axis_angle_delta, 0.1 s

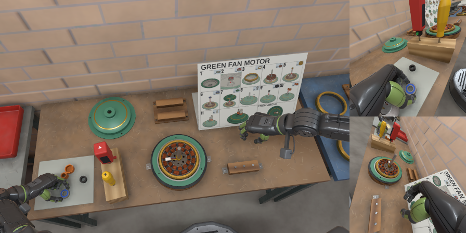R 447 -134 965, -1 -1 -100, 58 81 -1, 24, tips 15 27 125, 24 67 125, 6 66 126, -10 40 66, -21 39 59. L 385 566 801, -20 -36 -91, -85 52 -2, 19, tips 16 -22 125, 15 -68 125, 7 -44 73, -10 -41 65, -21 -39 59. Base. Camera 139 171 1799, 45 -6 -89, -13 -99 0

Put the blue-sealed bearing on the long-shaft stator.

right position: 0.0 0.0 0.0; gripper: 2.5; thumb: 0.0 0.0 0.0; index: 0.0 0.0 0.0; middle: 0.0 0.0 0.0; ring: 0.0 0.0 0.0; little: 0.0 0.0 0.0
left position: 0.1 -0.1 1.0; rotation: -0.60 -0.80 -0.07 0.2; gripper: 0.4; thumb: -0.1 -1.0 -0.2; index: 0.1 0.8 -0.2; middle: 0.0 0.0 -0.3; ring: 0.0 0.0 -0.3; little: 0.1 0.0 -0.3
base: 0.0 0.0 0.0
